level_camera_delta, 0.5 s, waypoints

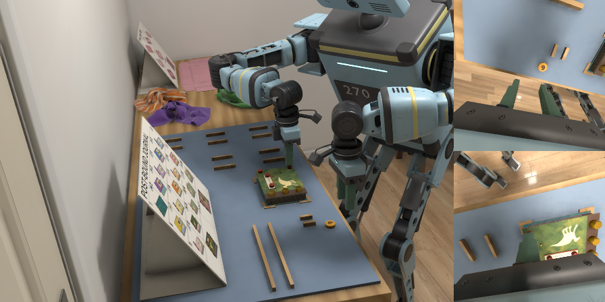R 121 698 1317, 0 100 0, 14 0 -99, 0. L 226 661 1021, 0 100 -1, -17 1 99, 41. Base. Camera 763, -4 44 90, 100 9 0

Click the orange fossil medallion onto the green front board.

R479464530500500500540 L486518513500559500500 B500500500
